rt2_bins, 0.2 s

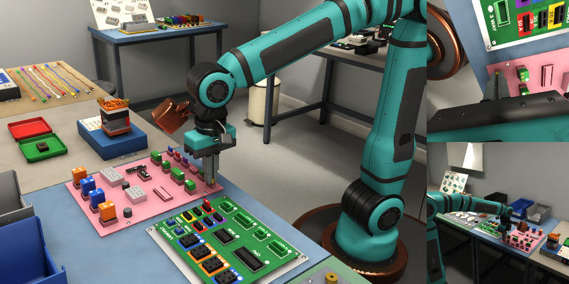R 575 9 27, 0 0 -100, 97 26 0, 4. Camera 838 751 512, -30 -84 -45, -94 34 0

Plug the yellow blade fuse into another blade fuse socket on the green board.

0 131 131 143 128 128 128 255
